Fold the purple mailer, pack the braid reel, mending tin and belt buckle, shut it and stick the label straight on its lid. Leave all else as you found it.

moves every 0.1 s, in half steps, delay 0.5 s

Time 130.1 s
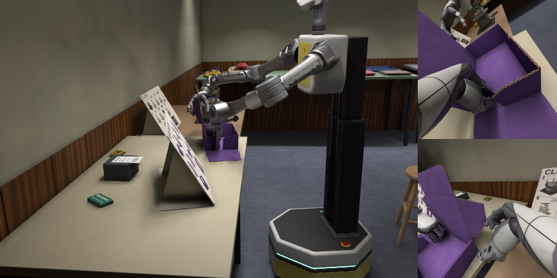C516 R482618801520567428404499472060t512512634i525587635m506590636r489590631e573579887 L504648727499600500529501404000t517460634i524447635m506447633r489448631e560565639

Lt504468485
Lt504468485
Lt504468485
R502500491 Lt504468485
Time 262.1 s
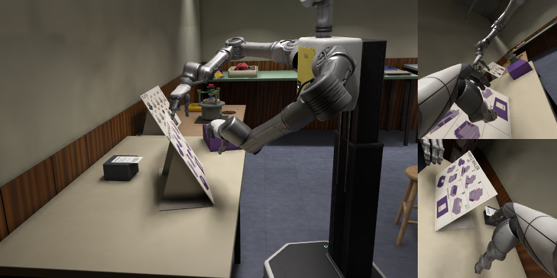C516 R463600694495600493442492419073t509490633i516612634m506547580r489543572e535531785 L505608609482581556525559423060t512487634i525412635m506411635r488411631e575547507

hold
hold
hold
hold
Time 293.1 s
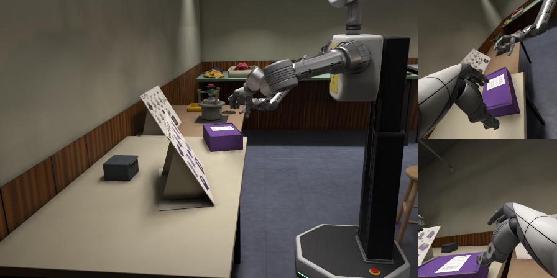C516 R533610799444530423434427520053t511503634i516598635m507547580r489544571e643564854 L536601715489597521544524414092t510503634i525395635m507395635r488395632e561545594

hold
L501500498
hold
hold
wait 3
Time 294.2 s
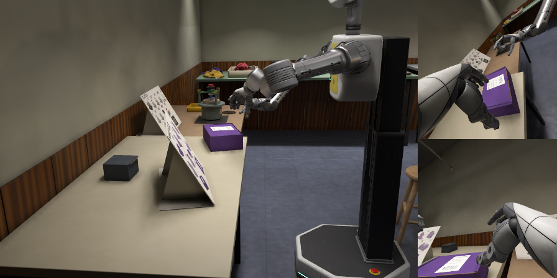C516 R533610799444530423434427520053t511503634i516598635m507547580r489544571e643564854 L536601715489597521544524413092t510503634i525395635m507395635r488395632e561545594

hold
hold
hold
hold
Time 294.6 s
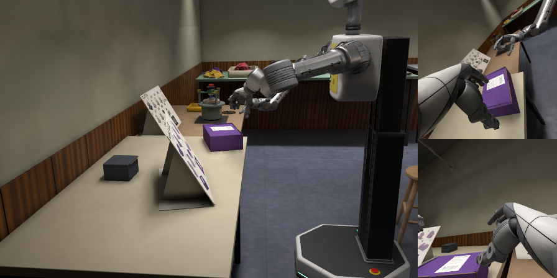C516 R533610799444530423434427520053t511503634i516598635m507547580r489544571e643564854 L536601715489597521544524413092t510503634i525395635m507395635r488395632e561545594

done
